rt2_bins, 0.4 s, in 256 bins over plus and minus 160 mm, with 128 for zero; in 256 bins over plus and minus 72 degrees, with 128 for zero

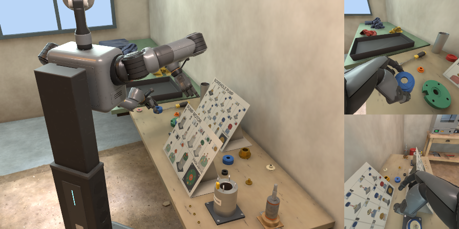R 539 -291 1075, 43 -36 -83, -79 -59 -16, 23, tips 17 19 123, 26 74 125, 6 44 75, -13 40 66. L 617 -9 882, 28 -51 -81, -82 -57 7, 33, tips 15 -12 123, 26 -79 125, 6 -44 68, -13 -40 59. Base. Camera -1019 -917 1857, 79 39 -48, 43 -90 -2

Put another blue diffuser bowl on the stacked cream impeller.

0 110 54 121 127 128 134 193 128 128 128 128 128 128 128 128 128 128 128 128 94 74 164 128 128 113 207 128 128 128 128 128 128 128 128 126 128 127 127 128 128 128
